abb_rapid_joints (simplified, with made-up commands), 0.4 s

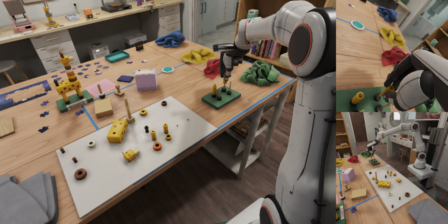R joints 34 15 95 -3 34 -17, 640 -354 115, 6 -4 -100, 87 -49 7, 8, tips 22 51 176, 34 80 178, 9 81 178, -14 61 80, -31 59 72. Torso joints 286. Base. Camera 36 286 586, 69 -36 -63, -50 -86 -7
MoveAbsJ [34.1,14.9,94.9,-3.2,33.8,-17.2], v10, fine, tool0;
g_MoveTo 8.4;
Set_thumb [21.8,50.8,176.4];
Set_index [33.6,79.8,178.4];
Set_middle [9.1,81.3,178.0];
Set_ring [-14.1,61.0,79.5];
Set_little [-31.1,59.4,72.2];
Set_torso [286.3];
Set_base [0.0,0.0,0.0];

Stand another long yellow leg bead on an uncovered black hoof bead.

MoveAbsJ [34.0,16.2,98.2,-1.4,27.9,-15.5], v100, fine, tool0;
g_MoveTo 0.0;
Set_thumb [22.8,63.0,172.9];
Set_index [32.0,72.7,176.1];
Set_middle [8.8,75.3,175.5];
Set_ring [-14.3,61.3,79.2];
Set_little [-30.3,58.8,72.7];
Set_base [0.1,0.0,0.0];
